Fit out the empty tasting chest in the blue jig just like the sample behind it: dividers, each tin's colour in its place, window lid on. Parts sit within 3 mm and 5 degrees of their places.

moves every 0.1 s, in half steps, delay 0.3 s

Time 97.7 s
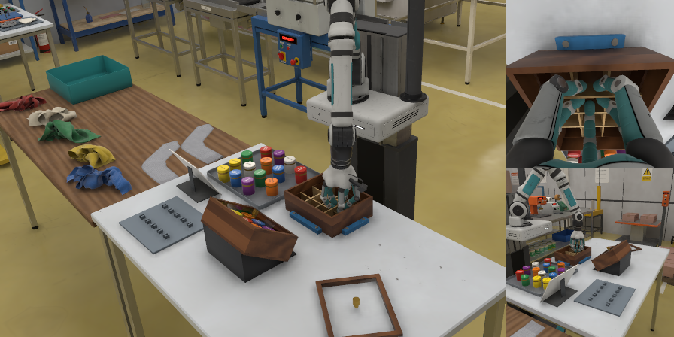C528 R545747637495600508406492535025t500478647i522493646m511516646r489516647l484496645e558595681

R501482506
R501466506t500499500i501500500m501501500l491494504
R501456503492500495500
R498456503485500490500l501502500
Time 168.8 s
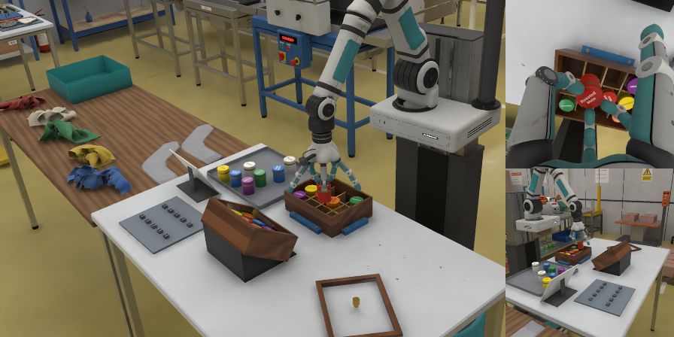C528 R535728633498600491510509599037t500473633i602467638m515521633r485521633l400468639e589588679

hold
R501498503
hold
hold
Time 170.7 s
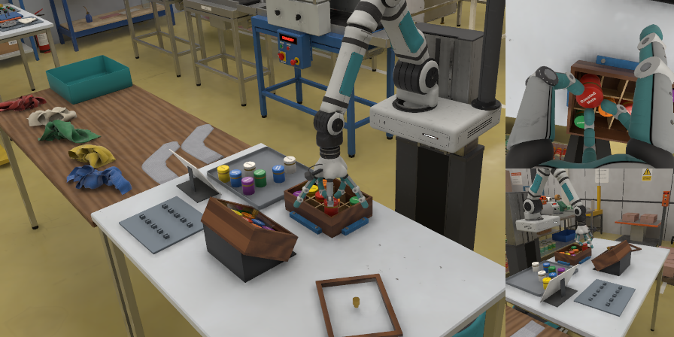C528 R538737625498599489516511598037t500473633i601467639m515521632r484520633l400468640e585592672

R501514503i499500501r501499499
R501508503t500502499i498501501m499498499
R501504503t500501500i499500500m500499500r500499500
Rt500499500i501500499m500500499r499500500
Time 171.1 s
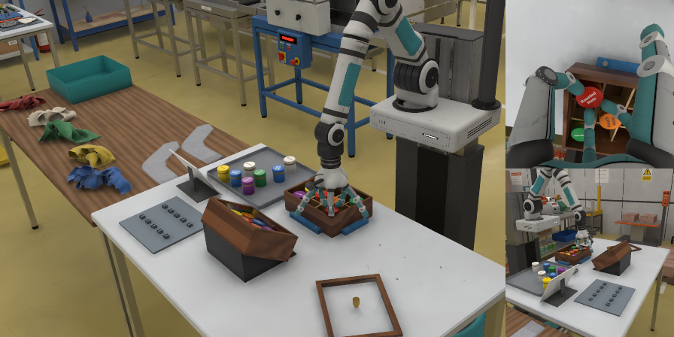C528 R538744625497599489516511598037t500473632i602467638m516521633r484520633l400468640e581595668

R501502503m500501500
Rt500498501m501501500r499501500
Rt500497501m501502500r499502500
hold
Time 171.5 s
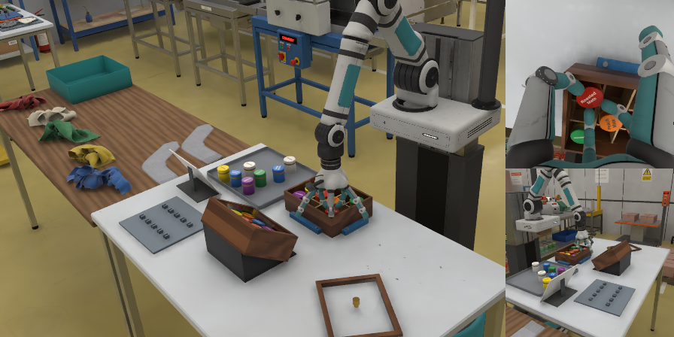C528 R538745625497599488516512598037t500473632i601467638m516521633r484520633l400468640e580596667

R501498503t500497501
R501482503
R497466508t500496501m501501500r499501500
R487460535502492501500i504498497m502502500r499503500l495498497
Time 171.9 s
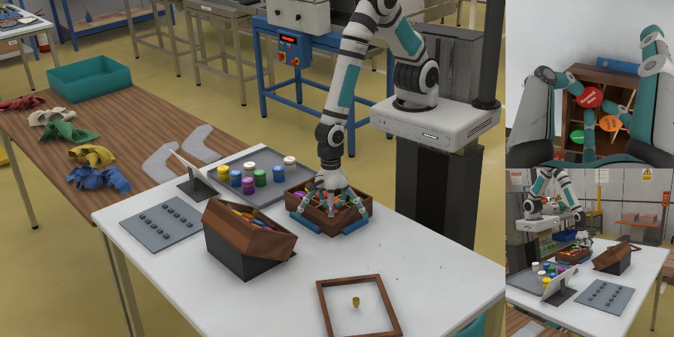C528 R538745625497599488516512598040t500472632i601467638m517523632r483522633l400468640e580596667

R473464561503482502500t500499500i508497494l491497493
R463480583504474500500i508497494m501501500l490497492
R458494592504470500500i507498494l496499496
R456500595503466502500
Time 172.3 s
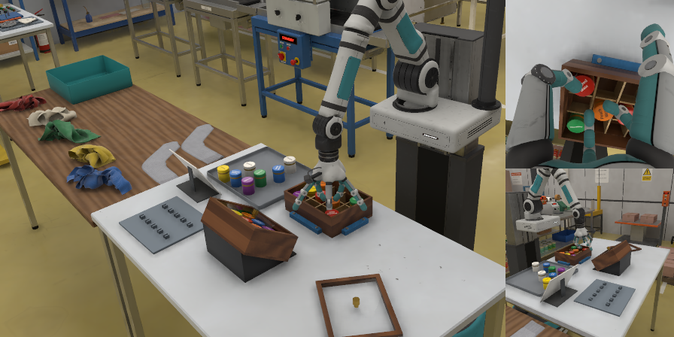C528 R536739629497599489512511599045t500468633i603466637m518524632r482524633l397466638e583593671

R457500596505464503500i503499497
R459500597506462502500
R459500597506460502500
R457502596506458502500l495498496
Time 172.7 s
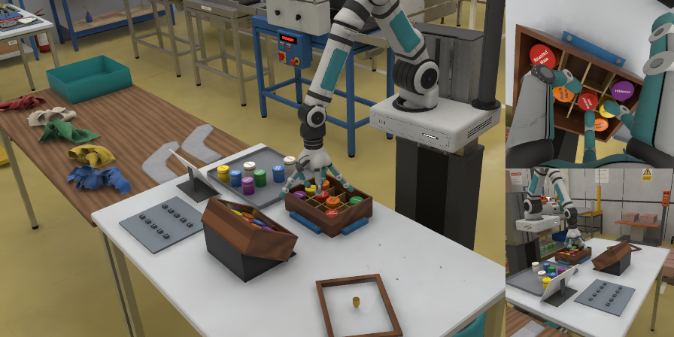C528 R527737648498600491489509599046t500469633i611464631m518525633r482525633l395466636e580591680

R457502596506458502500
R458502595506460502500
R457500593506462502500l496499497
R458500595506464502500l496499496
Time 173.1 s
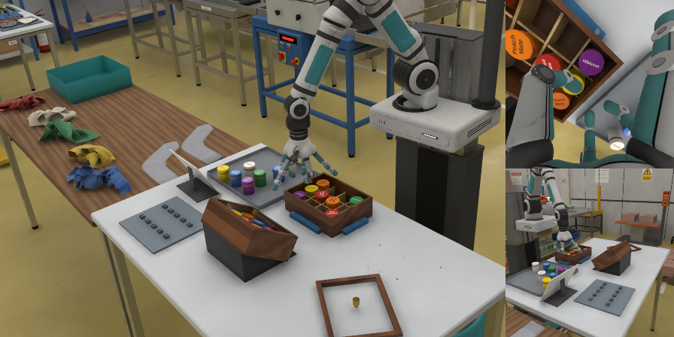C528 R517738669500600494459505591046t500469633i612463629m518525633r482525633l394466635e575592687

R458500595504466500500
R461502587504470500500l497499497
R468500577504476500500
R475500558503484502500
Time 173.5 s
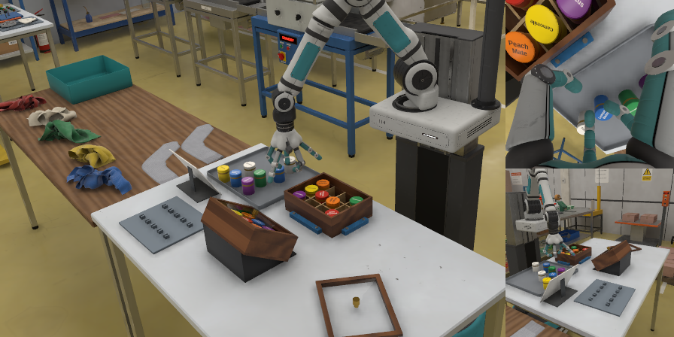C528 R508738689500600498436502577046t500469633i612463629m518525633r482525633l389464631e570594695

R484498540502490501500
R494500520
hold
hold
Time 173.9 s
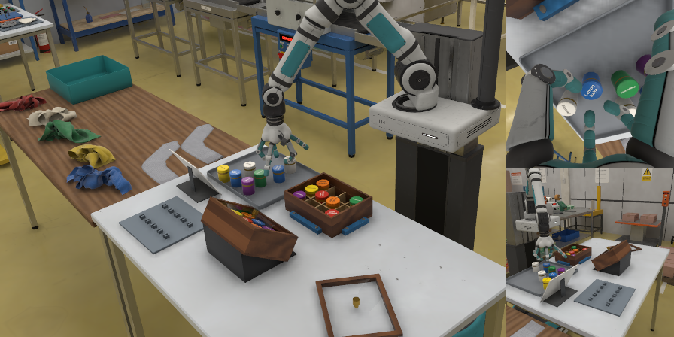C528 R501739704500600499424500565046t500469633i612463629m518525633r482525633l387463629e566597702

hold
hold
hold
R504498498
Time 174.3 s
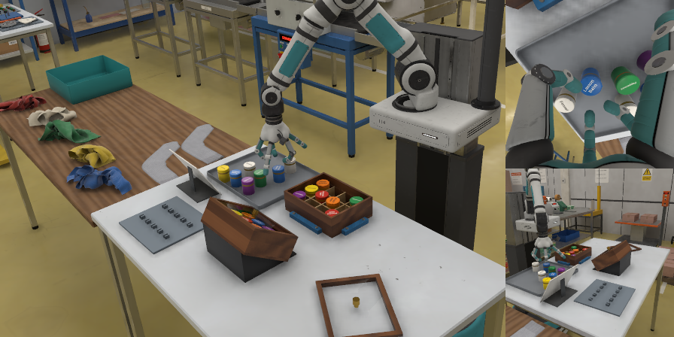C528 R500739705500600500424500564046t500469633i612463629m518525633r482525633l387463629e565598703

hold
hold
hold
R501516498
R502534497
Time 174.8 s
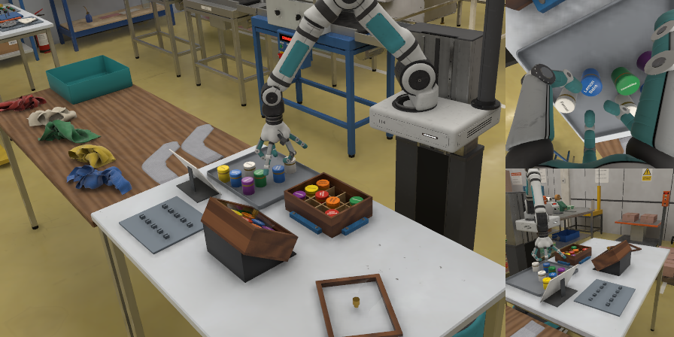C528 R501739705500600500424500565046t500469633i612463629m518525633r482525633l387463629e565597702

R502538497
R503530499
R503516499
hold
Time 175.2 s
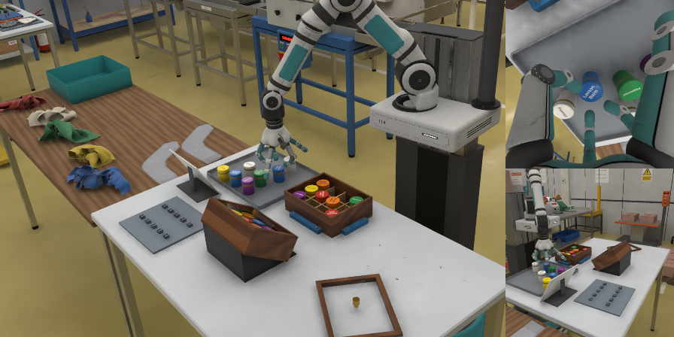C528 R501743704500600500424500565046t500469633i612463629m518525633r482525633l387463629e563599702

R502498501
Rm499499500r501498500
Rt500504500m497496500r503496500
Rr503496500
Rm497496500r503496499
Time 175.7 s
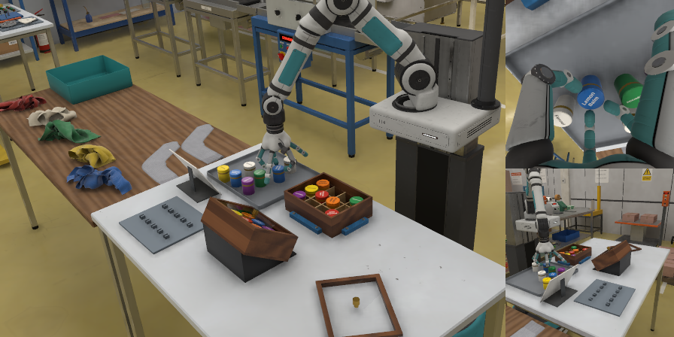C528 R501747704500600500424500565046t500469633i612463629m518525633r482525633l387463629e560601702

Rt500503500m500501500
Rt500501500m499500500r501499500
Rt500503499i497501503m499499499r501498499l504501503
Ri496501504r501498499l506502505
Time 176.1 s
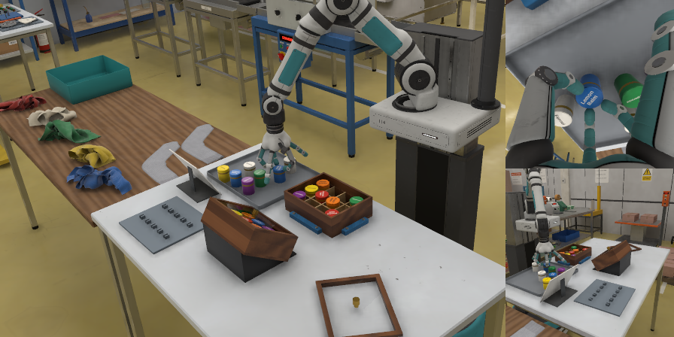C528 R501747704500600500424500565037t500473633i612463629m516521633r485521633l387463629e560601702

R503498499i495502504l506502505
R503486499i494502505
R502470501i495502504l504501503
R502444501500496500500i495502504l504501503
R504426498500490500500l504501503
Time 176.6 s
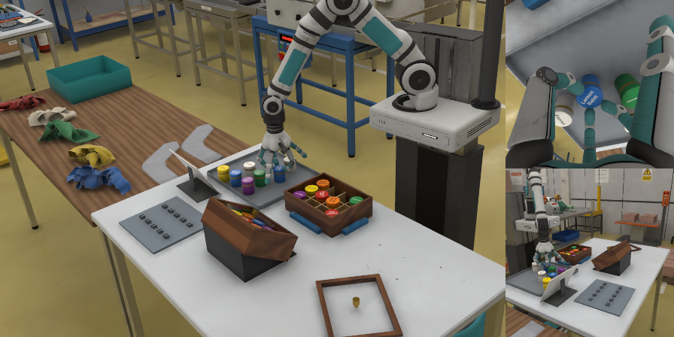C528 R501746704500600500424500565037t500473633i608465633m515521633r485521633l393465634e560601702

R516422479500482500500
R530430457500476500500
R545454434500472500500
R555482419500470500500t500503498i499500501l501501501
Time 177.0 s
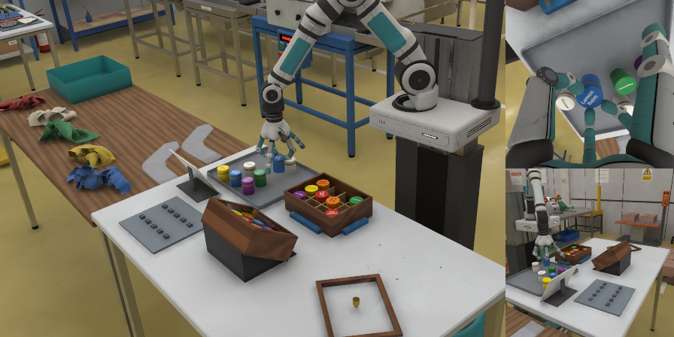C528 R501734704500600500420500561037t500473633i603467637m515521633r485521633l397466637e567596702

R558498413500466500500i498500501l502501501
R558500413500466500500l502501502
R558500413498464499500
R559502412498464499500m498498499l501500501
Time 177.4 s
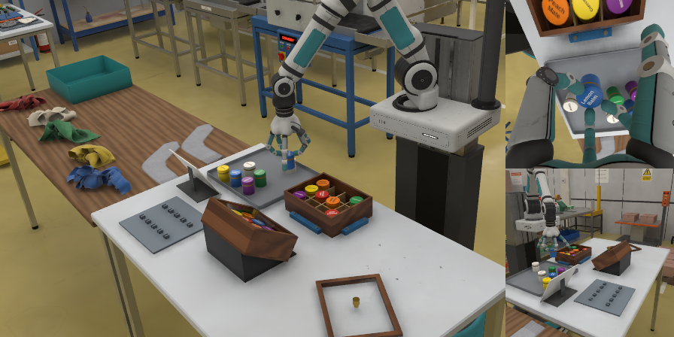C528 R511726689500600500409499542037t500473633i602467638m515521633r485521633l398467638e579589697

R559502412498464499500
R558502413498464499500
R558500413498464499500
R558502413498464499500
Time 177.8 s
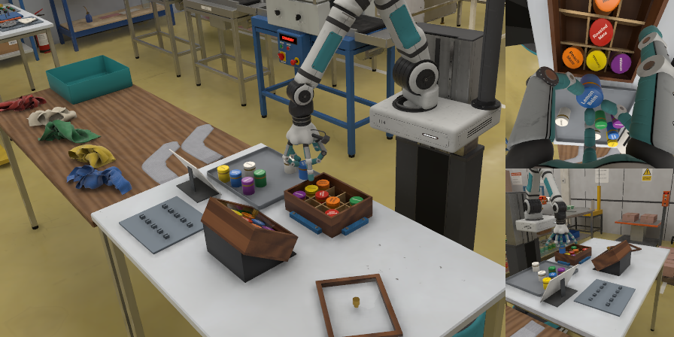C528 R524727670500600501401499517037t500473633i600467639m515522633r485521633l400467639e586587691

R558502413498468499500
R557502415498470499500
R553500420498474499500
R545500429498480499500
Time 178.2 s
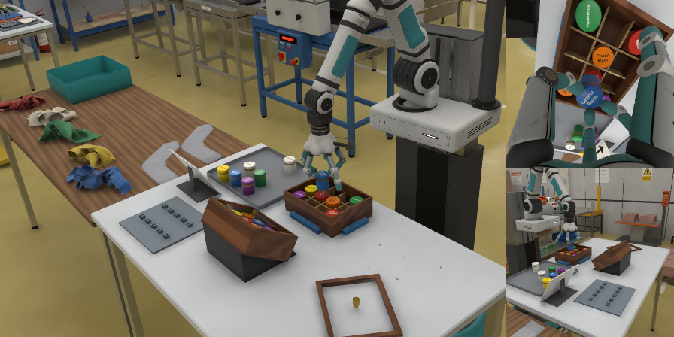C528 R536728651500600501401500490037t500473633i600467639m515522633r485521633l400467640e591586685

R533500448498486499500
R523500465498490499500
R512500484
hold
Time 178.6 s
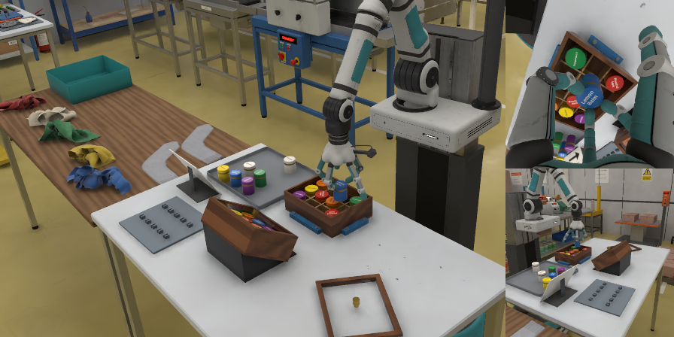C528 R547728634499600501404500473037t500473633i600467639m515522633r485521633l400467640e594586679

hold
hold
hold
hold
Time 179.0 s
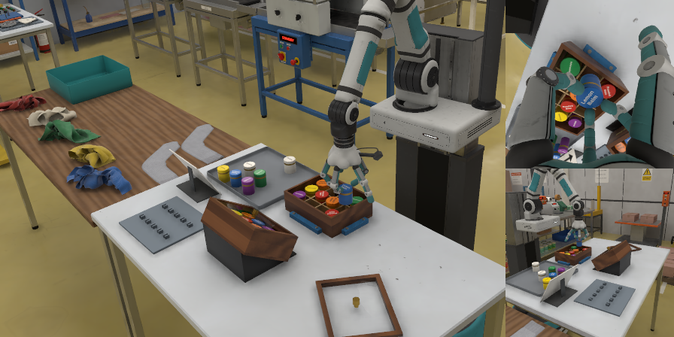C528 R549728631500600500405500470037t500473633i600467639m515522633r485521633l400467640e595587676

R498498503
hold
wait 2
R498510503
R494524501501500498500
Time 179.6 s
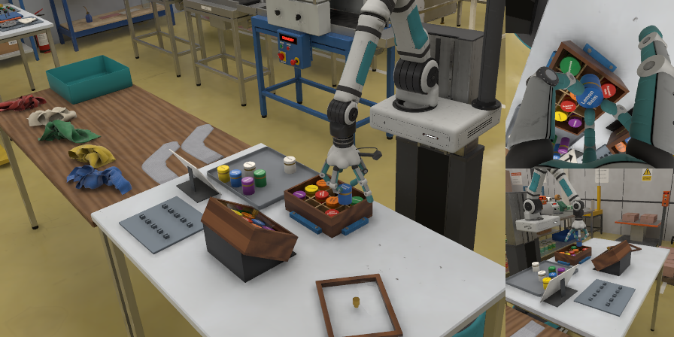C528 R549728631500600500405500470037t500473633i600467639m515522633r485521633l400467640e594587677

R494538501
R499546502
R501546503
R501542503
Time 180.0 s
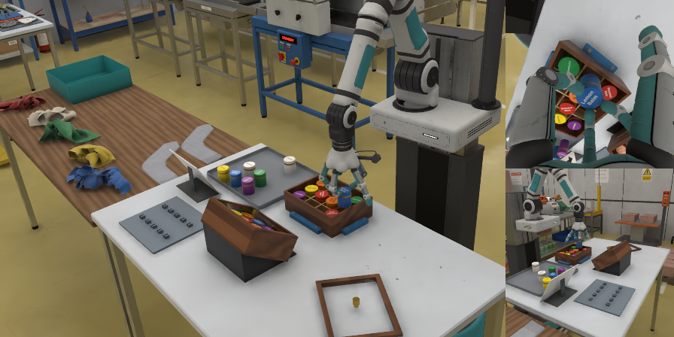C528 R548732631501600501405501470037t500473633i600467639m515522633r485521633l400467640e592588675

R501534503
R501526503
R501516503
R501508503t500502499m499498499
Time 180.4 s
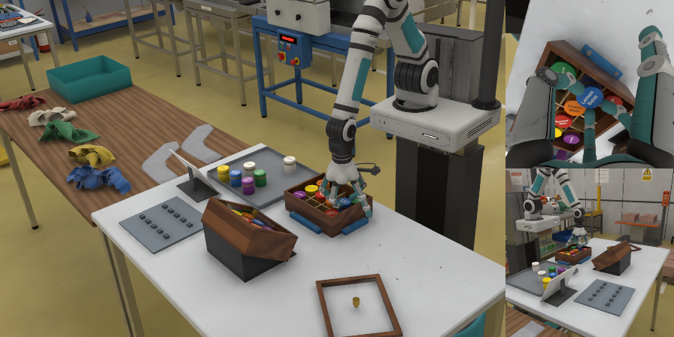C528 R548742631501600501405501470037t500473633i600467639m515522633r485521633l400467640e586592669

R501504503t500501500m500499500r500499500
Rt500499500m500501500r500501500
Rr499501500
Rt500499500m501502500
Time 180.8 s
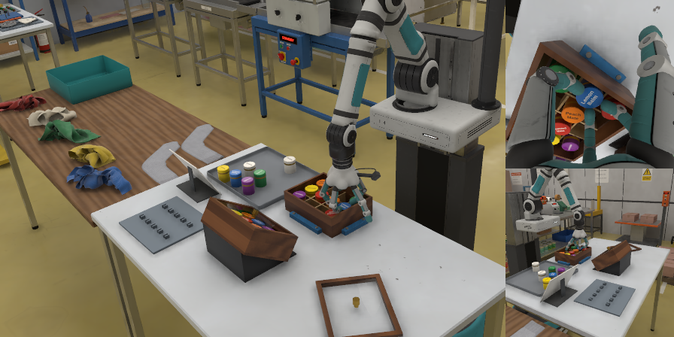C528 R548745631501600501405501470037t500473633i600467639m515522633r485521633l400467640e584594666

Rt500498500r499502500
Rm502502500
Rr499501500
hold
R501496503
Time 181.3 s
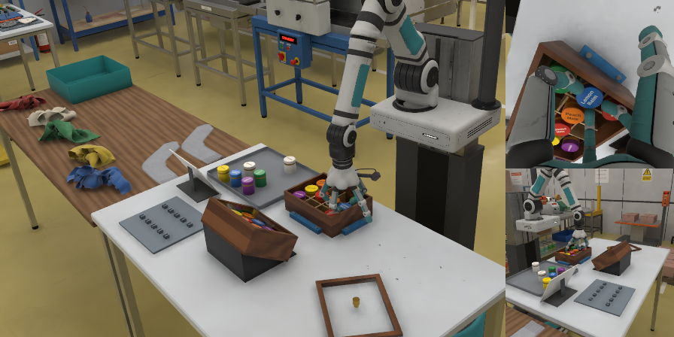C528 R548746631501600501405501470040t500471633i600467639m516523632r484522633l400467640e584595666

R500478504
R493460507t500499500i504499497r499502500l496499497
R469458526500504500500t500498500i508498494m501501501l492497494
R444466547500506500500i509497493m501501500l490497492
R425480561500510500500i507498494l492497493
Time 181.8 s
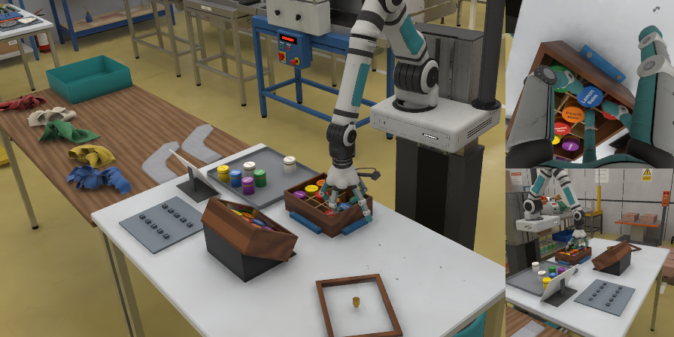C528 R548744631501600501405501470042t500471633i600467639m517524632r483523633l400467640e585594667

R416494568500512500500i505498496l494498495
R414502571500512500500i504499497
R414502571499512502500
R415500569501512503500
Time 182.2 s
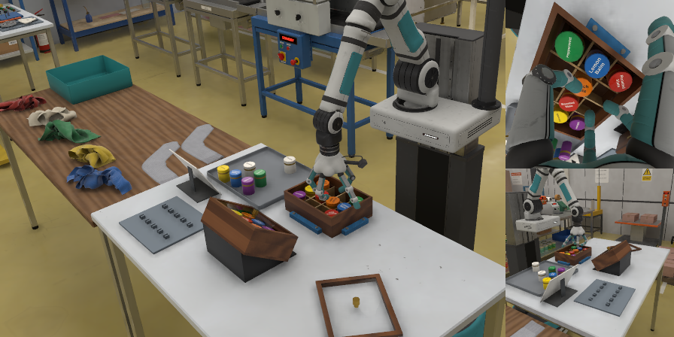C528 R537737639501600500403501474045t500469633i609465632m518525633r482525633l391464633e584591675

R417500570502514501500
R417502570502514501500
R414502571502514501500
R415500569501514503500
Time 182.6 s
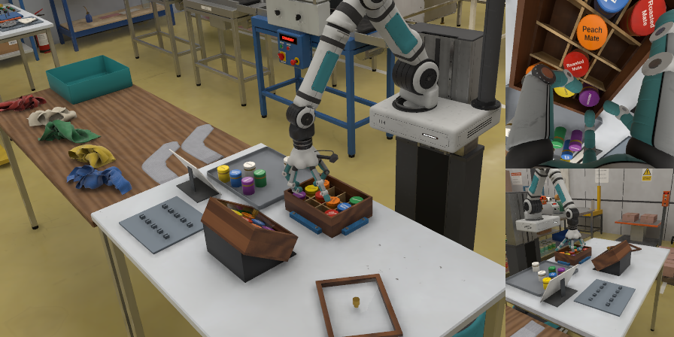C528 R519737653501600500401501483046t500469633i613464629m518525632r482525633l387463629e575594680

R415500569501514503500
R415500569502514501500
R416500568500512500500
R421500564499510502500
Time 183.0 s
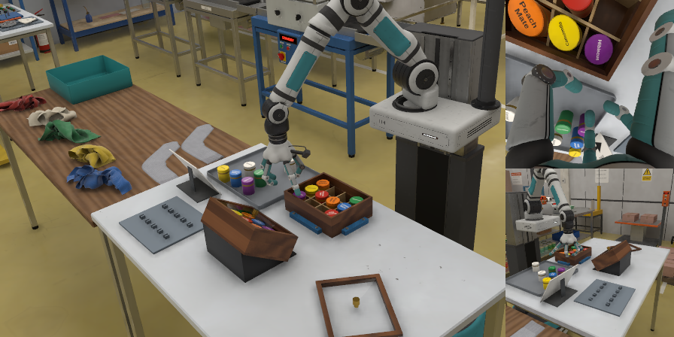C528 R500738668501600500400501493046t500469633i613464629m518525632r482525633l388463630e565599686

R430500557501508503500
R449500543502506501500
R466500528502504501500
R483498515
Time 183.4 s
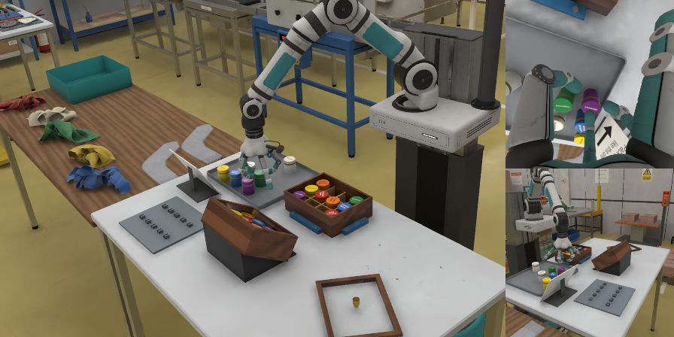C528 R482738682501600499400501502046t500469633i613464629m518525632r482525633l388463630e556606692

R497498505
hold
hold
hold
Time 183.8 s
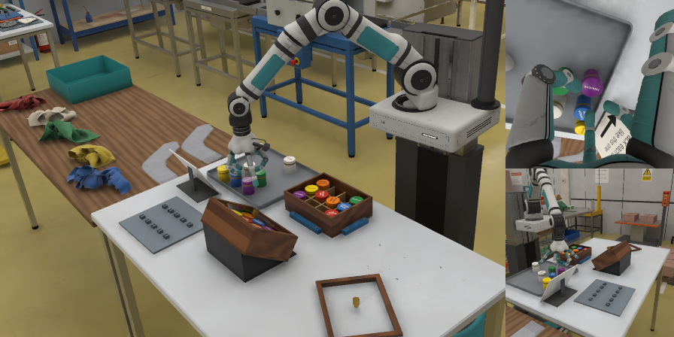C528 R473739689501600500400501506046t500469633i613464629m518525632r482525633l388463630e551611695

R503498499
R504498498
hold
hold
R503498499
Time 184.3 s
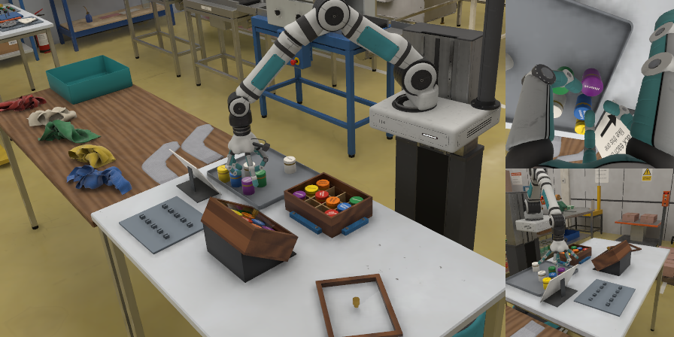C528 R473739689500600500400500506046t500469633i613464629m518525632r482525633l388463630e551611695

hold
R503500499
R503516499
R501534498
R501538498
R500530500m499499500r501498499
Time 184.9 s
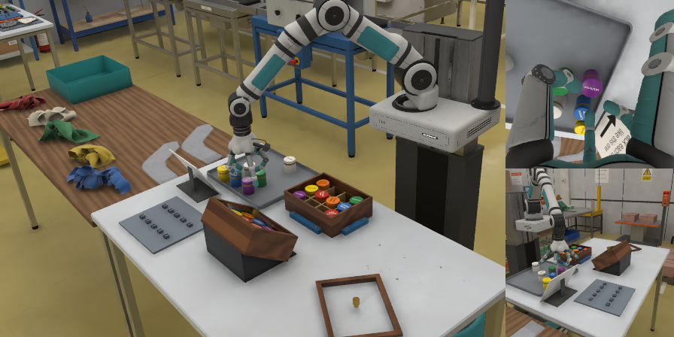C528 R473739688500600500400500506046t500469633i613464629m518525632r482525633l388463630e551611695

R502516501t500504499m497496500r503495499
Rt500504500
Rt500503500m497496500r503496500
Rt500503500m501501500
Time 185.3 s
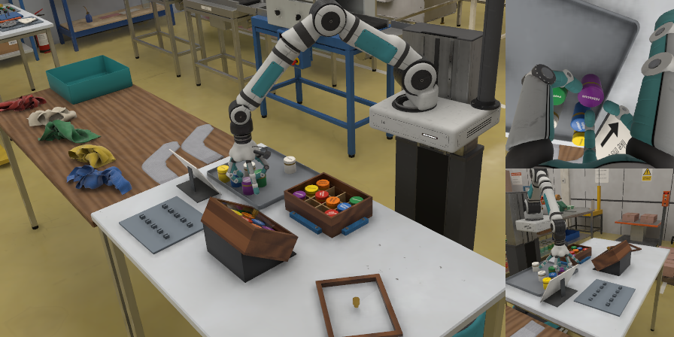C528 R473746688500600500400500506045t500469633i613464629m518525632r482525633l388463630e548614695

Rt500502499m500499499r501500499
R503496499t500503499i497501503m499498499r501499499l502501502
R503486499i495501504m499498499l504501503
R502470501t500502499l504502504
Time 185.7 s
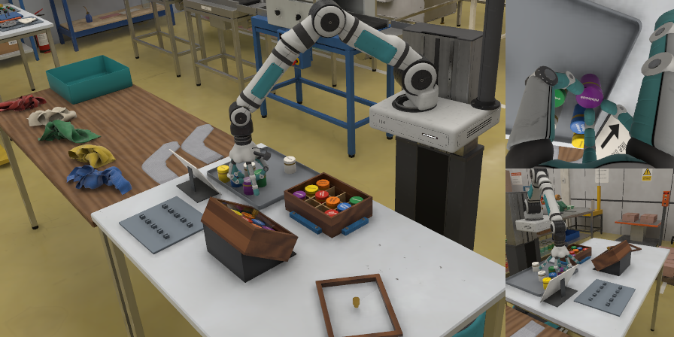C528 R473747688500600500400500506037t500472633i613464629m515521633r485520633l388463630e548615695

R502446501500492500500i496501503l503501503
R506428499500482500500i495502504m498498499l505502504
R521422490500468500500i495502504l502501502
R542426479500458500500
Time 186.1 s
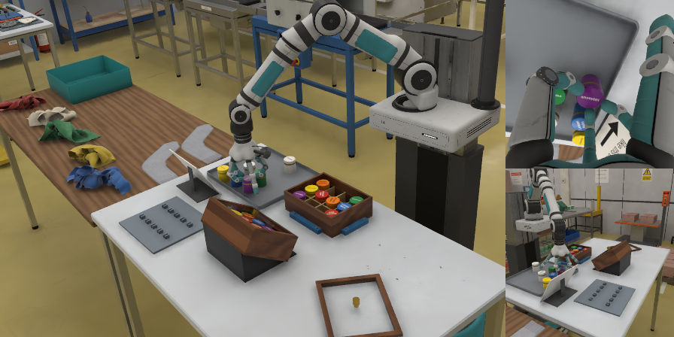C528 R473744688500600500400500506037t500473633i608465633m516521633r485521632l391464633e549613695

R567450467500450500500i497501502l501500501
R582478460500444500500r501498499l501500500
R586496458499442497500i498501501
R584500459499444497500t500503498
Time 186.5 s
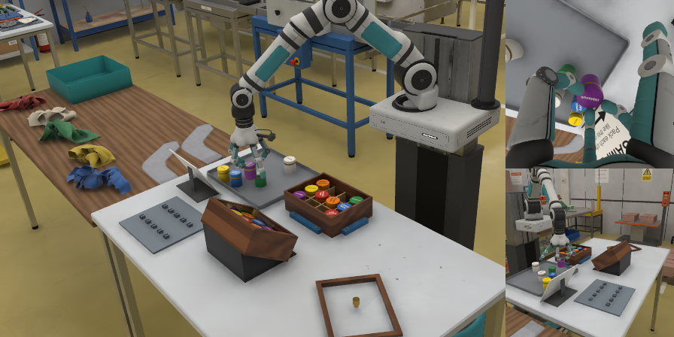C528 R477729686500600500401500484037t500473633i603466637m516521633r485521633l393466635e558604694

R580500461500444500500i499500501l498499498
R579500462500442500500i499500501
R579500462498442499500
R576500463498444499500
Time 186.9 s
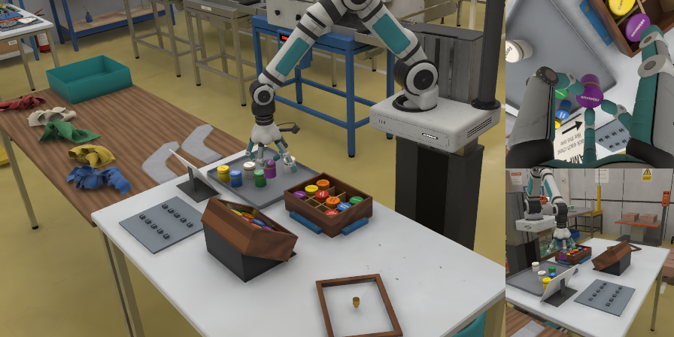C528 R495726677500600500417500445037t500473633i601467638m515521633r485521632l398467638e569595691

R576500463501444498500
R579500462501444498500
R581502462498444499500
R582502460498444499500
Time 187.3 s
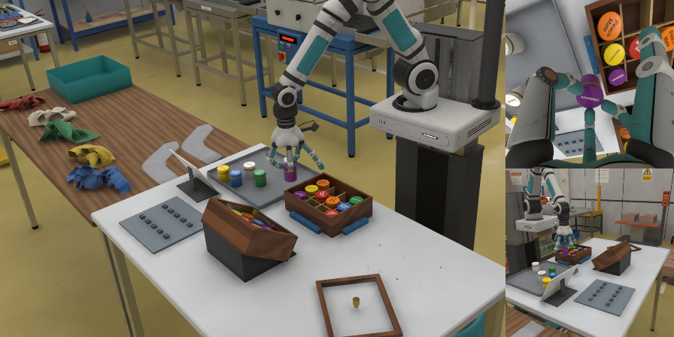C528 R511727669500600500447500415037t500473633i600467639m515522633r485521633l399467639e579590689

R586500458500444500500
R589500457500446500500
R585500460498452499500
R575500465499462497500
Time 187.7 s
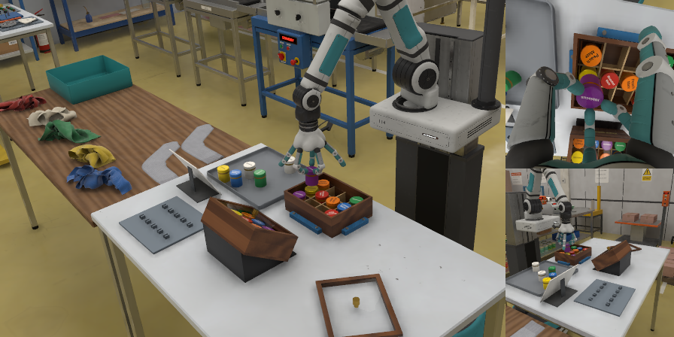C528 R529727660500600500487500401037t500473633i600467639m515522633r485521633l399467639e588586687

R555500473499474497500
R537500483498484499500
R519500493498492499500
hold
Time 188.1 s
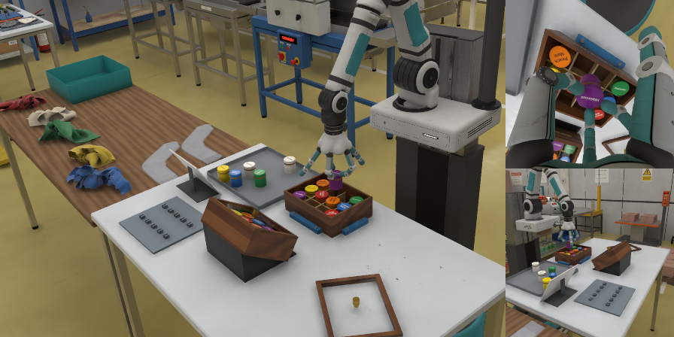C528 R547728652500600501523501403037t500473633i600467639m515522633r485521633l399467639e597584686

hold
hold
hold
hold
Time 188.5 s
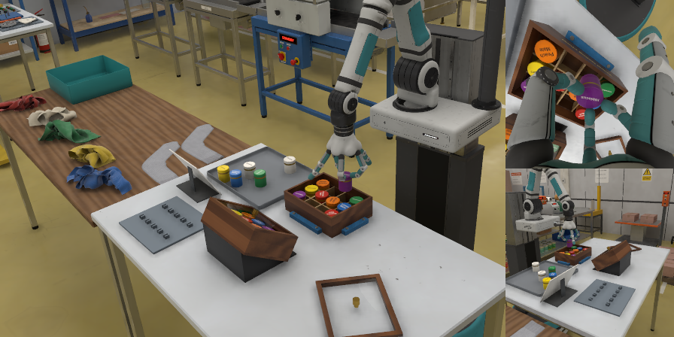C528 R552728649500600500530500405037t500473633i600467639m515522633r485521633l399467639e599583686

R498498503
hold
hold
hold
R500512500
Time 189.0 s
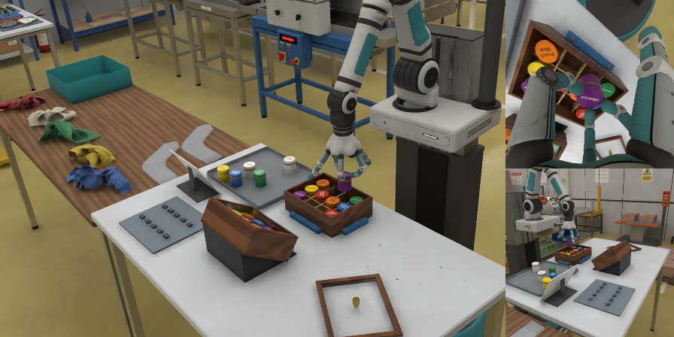C528 R551728649500600500530500405037t500473633i600467639m515522633r485521633l399467639e599583686

R499528497501500498500
R499540497
R500546500
R501546503
R501544503
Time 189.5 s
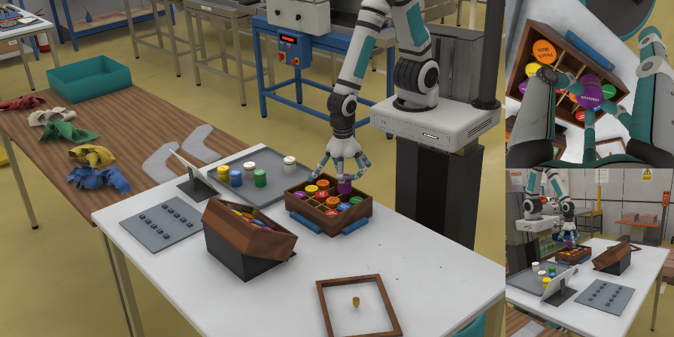C528 R551731649501600501530500405037t500473633i600467639m515522633r485521633l399467639e596584684

R501534503
R501526503
R501516503t500502499r500497499l496499497
R501508503m499498499r500498499l497499498
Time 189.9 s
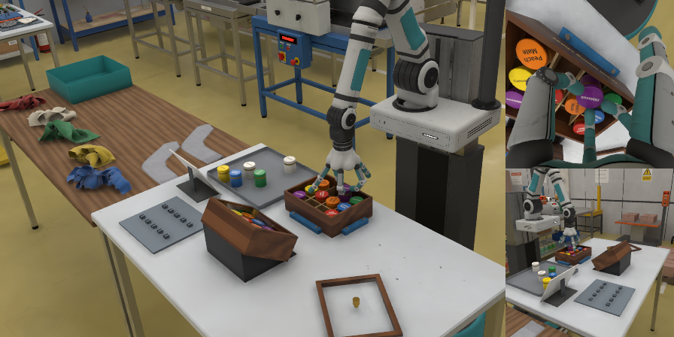C528 R551741648501600501530501405037t500473633i600467639m515522633r485521633l399467639e588588677

R501502503t500501500m500499500r500499500l499500499
R501502503t500499500m500501500r500501500l501500500
Rm501501500
Rt500498500r500502500l503501502
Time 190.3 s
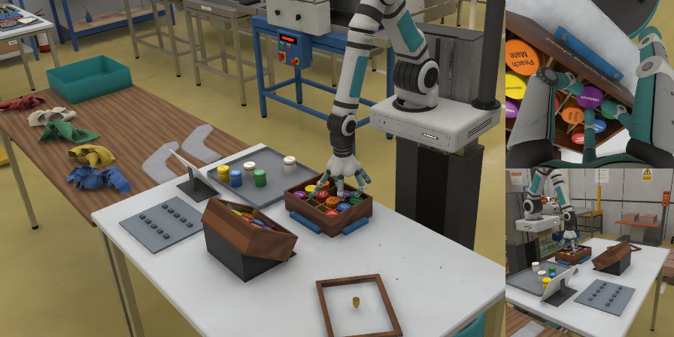C528 R551745648501600501530501405037t500473633i600467639m515522633r484520633l398467638e585591675

Rm501502500r499502500l501500501
Rm501502501
R501496503m501503501l501500501
R501480503m501502501
R497464505t500499500m501502501r499501500
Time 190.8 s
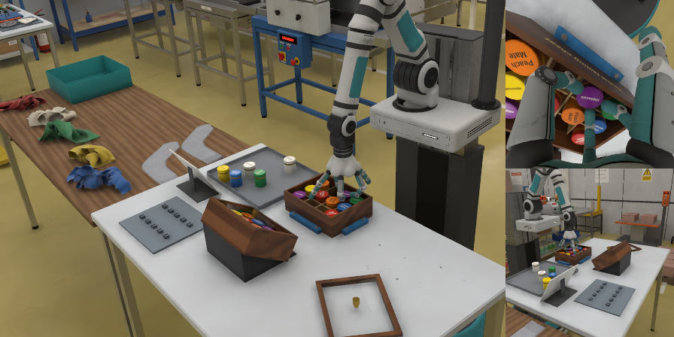C528 R551746649501600501530500405039t500471633i600467639m516522632r484522633l400467639e585591675

R475458520500506500500t500498500i504499497m502502500r498502500l495499496
R449462536500512500500i508497494l491498493
R427478551500518500500i510497492
R418492557502520501500i508497493l491497493
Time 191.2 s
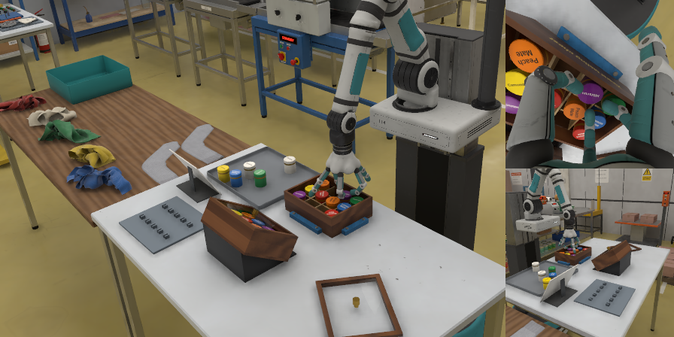C528 R551742649501600501530500405042t500471633i600467639m517524633r483523633l400467640e587589677

R415500559502524501500i506498495
R415500559502526501500m500499500l496499496
R416500560500526500500
R416500558501526503500l497499497
